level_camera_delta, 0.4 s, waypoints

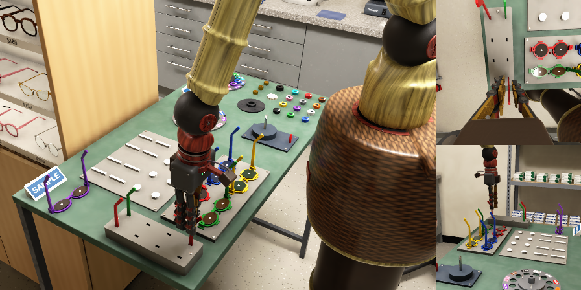R -38 659 688, -5 100 4, 50 -1 86, 16. Base. Camera 754, 2 55 83, 100 -3 0

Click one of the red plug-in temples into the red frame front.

R500501500500500499484 B500500500
